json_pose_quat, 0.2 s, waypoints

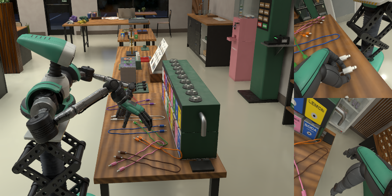R 471 -330 263, 1 0 -100, 99 -17 1, 96, tips 15 -12 123, 21 106 124, 4 106 125, -13 107 122, -28 104 102. L 346 345 14, -45 -1 -89, 5 100 -4, 10, tips 18 -28 124, 16 -62 126, 7 -44 75, -10 -40 66, -21 -39 60. Base. Camera 453 -1578 875, 5 93 -36, 100 -6 -2
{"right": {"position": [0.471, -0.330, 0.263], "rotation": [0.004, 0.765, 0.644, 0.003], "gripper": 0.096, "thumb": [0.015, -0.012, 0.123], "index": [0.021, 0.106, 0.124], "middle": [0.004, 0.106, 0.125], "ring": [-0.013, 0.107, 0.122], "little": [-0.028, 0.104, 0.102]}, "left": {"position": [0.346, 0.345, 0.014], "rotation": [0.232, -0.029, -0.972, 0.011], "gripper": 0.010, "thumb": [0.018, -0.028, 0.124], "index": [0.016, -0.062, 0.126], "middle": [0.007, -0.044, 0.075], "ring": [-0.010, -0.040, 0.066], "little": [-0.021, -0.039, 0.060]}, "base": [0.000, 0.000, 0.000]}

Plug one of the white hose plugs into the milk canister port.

{"right": {"position": [0.472, -0.328, 0.263]}, "left": {"position": [0.343, 0.345, 0.004], "rotation": [0.236, -0.028, -0.971, 0.011], "gripper": 0.008, "thumb": [0.015, -0.026, 0.124], "index": [0.016, -0.056, 0.125], "middle": [0.006, -0.044, 0.074], "little": [-0.022, -0.039, 0.060]}}
